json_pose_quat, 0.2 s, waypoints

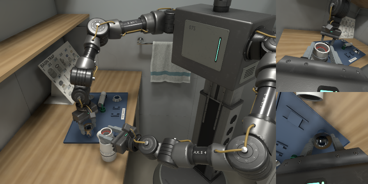R 602 -233 58, 0 0 -100, 97 26 0, 57. L 582 -66 148, 38 -91 -14, -92 -39 1, 47. Base. Camera 815 502 729, -48 -69 -54, -81 58 -2
{"right": {"position": [0.602, -0.233, 0.058], "rotation": [0.001, -0.608, -0.794, 0.001], "gripper": 0.057}, "left": {"position": [0.582, -0.066, 0.148], "rotation": [0.366, 0.630, -0.415, 0.545], "gripper": 0.047}, "base": [0.000, 0.000, 0.000]}

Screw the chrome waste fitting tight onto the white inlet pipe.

{"right": {"position": [0.603, -0.233, 0.070], "gripper": 0.047}, "left": {"position": [0.583, -0.066, 0.148], "rotation": [0.366, 0.631, -0.415, 0.544], "gripper": 0.038}}
